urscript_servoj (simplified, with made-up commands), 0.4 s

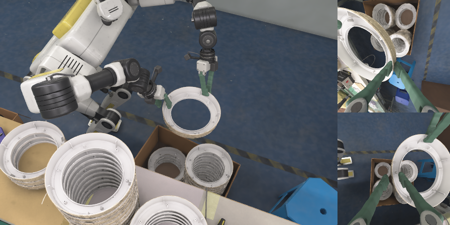R joints 14 138 48 138 -40 12 -86, 532 -182 835, 28 33 -90, 96 -2 29, 30. L joints 149 9 -85 82 -74 9 148, 692 -59 830, 18 -38 -90, 37 88 -30, 2. Torso joints 139. Camera 765 -948 1926, -15 55 -82, 95 30 2
right: servoj([0.2388, 2.4172, 0.8343, 2.4081, -0.7030, 0.2112, -1.5083])
right: rq_move(193)
left: servoj([2.5968, 0.1510, -1.4799, 1.4265, -1.2968, 0.1518, 2.5749])
left: rq_move(252)
set_torso([0.139])

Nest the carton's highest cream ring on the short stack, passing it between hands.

right: servoj([0.2277, 2.4185, 0.8291, 2.4114, -0.6988, 0.1949, -1.5112])
right: rq_move(253)
left: servoj([2.5937, 0.1553, -1.4773, 1.4286, -1.2932, 0.1527, 2.5746])
left: rq_move(255)
